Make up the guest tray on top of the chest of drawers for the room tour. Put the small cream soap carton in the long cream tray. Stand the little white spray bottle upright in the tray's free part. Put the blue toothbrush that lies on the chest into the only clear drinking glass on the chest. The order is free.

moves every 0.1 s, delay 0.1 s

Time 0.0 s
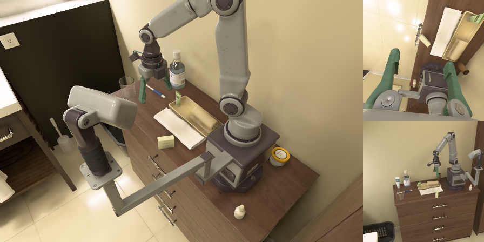C545 R478632415500600500577499564100

hold
R500502500500499500500
R500506500500497499500
R501514500499492498500
R501522499499488497482
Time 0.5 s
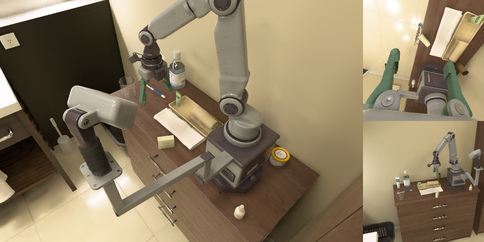C545 R478636415502600500573499569100

R502528499499485496500
R502532499499482495476
R503533499498481495500
R503533499498482496478
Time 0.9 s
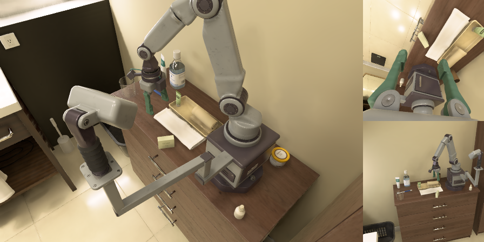C545 R479647414508600499556496583066

R503533499499482496500
R504533498499481496492
R504533498498481496500
R503532499498482496500
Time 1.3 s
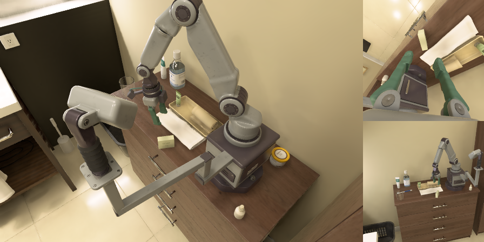C545 R480662413515599500530496595048

R503532500498482496500
R503532500499481496500
R503530500499482496500
R503527500498484496500
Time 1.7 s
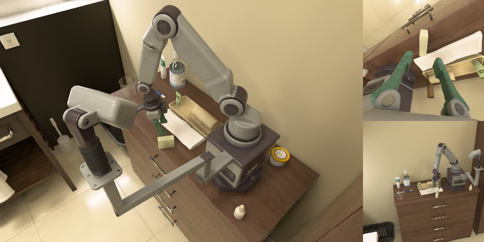C545 R482676413522598502501497600048

R502522499498488497500
R501514499499492498500
R501507500500496499500
hold
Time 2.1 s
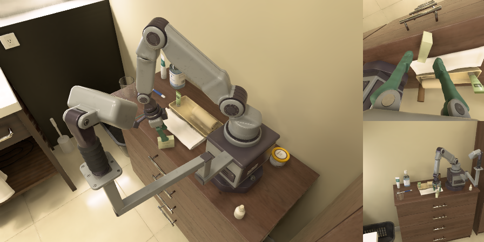C545 R483685413526597504484500599048

hold
R500501500
R500506500
R501513501
R503521501
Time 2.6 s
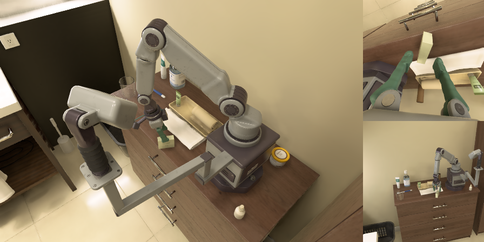C545 R483687413525597504485500599048

R503525501
R502518500
R500509500
R500504500
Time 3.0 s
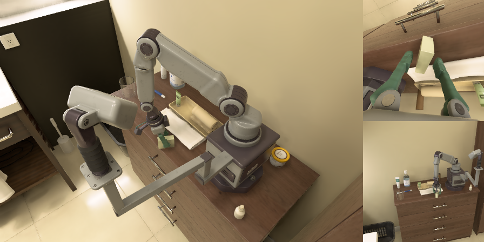C545 R484695413526597504485500599048

R500501500
hold
R500500500500500500471
R500500500
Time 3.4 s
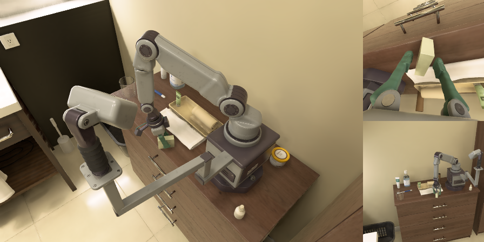C545 R484696413526597504485500599048

hold
hold
hold
hold
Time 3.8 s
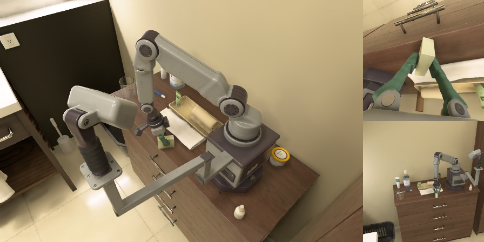C545 R484696413526597504485500599022

R500499500500499500494
R500496500
R500492500500500500500
R499485500
R499481500
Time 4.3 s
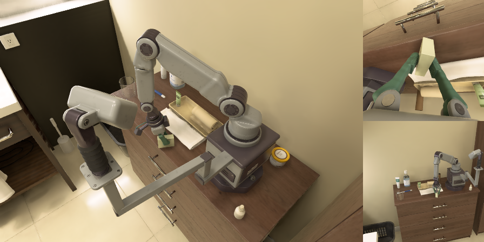C545 R484694413525597504484500599022

R499484499
R499490499
R500495500
hold
